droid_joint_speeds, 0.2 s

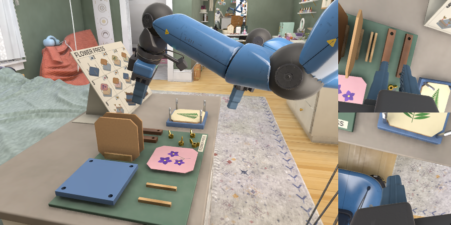R joints 6 -15 129 0 -98 -31, 391 -244 79, 28 -2 -96, 41 -90 14, 0. L joints -24 33 79 2 -89 30, 651 -43 156, 35 -20 -91, 6 -97 23, 22. Torso joints 671. Base. Camera 393 585 362, 24 -90 -36, -97 -25 -2

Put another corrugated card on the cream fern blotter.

[0.00, 0.00, 0.00, 0.00, 0.00, 0.00, 1.00, 0.14, 0.09, -0.04, -0.41, -0.28, -0.49, 0.77, 0.000, 0.000, 0.000, 0.00]
